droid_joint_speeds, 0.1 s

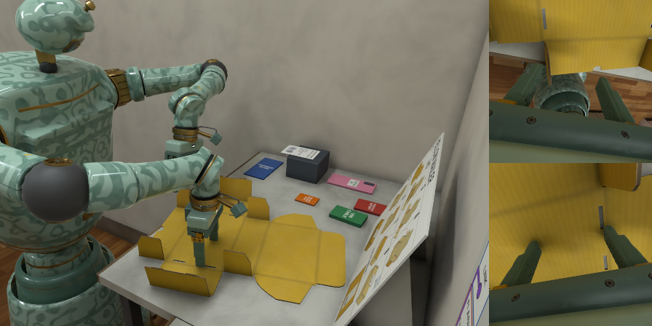R joints 106 18 -104 89 119 -91 94, 537 -56 798, -1 0 -100, 6 -100 0, 85. L joints 111 39 -96 127 118 -85 103, 414 82 876, 0 -24 -97, -15 -96 23, 73. Torso joints 199. Base. Camera 814 -658 1335, -27 86 -43, 95 30 1

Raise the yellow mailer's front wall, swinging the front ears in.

[0.01, -0.30, 0.02, -0.20, 0.10, -0.05, 0.07, 0.00, -0.03, 0.09, 0.08, 0.02, 0.21, -0.40, -1.22, 0.34, 0.001, 0.000, 0.000, 0.00]
